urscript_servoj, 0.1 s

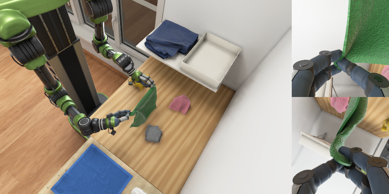R joints 7 -2 113 82 -54 164, 536 -52 295, 18 93 -31, -85 -2 -53, 0, tips 0 2 142, 12 6 148, -12 -5 143. L joints -14 -21 138 -15 -71 18, 518 185 295, 100 9 -3, -3 1 -100, 0, tips 0 3 144, 12 -4 147, -12 -3 146. Torso joints 672. Base. Camera 870 -376 1241, -30 43 -85, 77 64 5
servoj([0.1151, -0.0352, 1.9770, 1.4265, -0.9398, 2.8661]) # right
rq_move(255) # right
set_thumb([0.000, 0.002, 0.142]) # right
set_index([0.012, 0.006, 0.148]) # right
set_middle([-0.012, -0.005, 0.143]) # right
servoj([-0.2487, -0.3664, 2.4067, -0.2689, -1.2351, 0.3111]) # left
rq_move(255) # left
set_thumb([0.000, 0.003, 0.144]) # left
set_index([0.012, -0.004, 0.147]) # left
set_middle([-0.012, -0.003, 0.146]) # left
set_torso([0.672])
set_base([0.000, 0.000, 0.0000])

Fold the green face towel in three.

servoj([0.1074, -0.0074, 2.0062, 1.3285, -0.9999, 2.9063]) # right
set_thumb([0.000, 0.024, 0.126]) # right
set_index([0.012, -0.021, 0.132]) # right
set_middle([-0.012, -0.022, 0.133]) # right
servoj([-0.2486, -0.3665, 2.4063, -0.2695, -1.2342, 0.3111]) # left
rq_move(254) # left
set_thumb([0.000, -0.026, 0.124]) # left
set_index([0.012, 0.020, 0.132]) # left
set_middle([-0.012, 0.020, 0.133]) # left
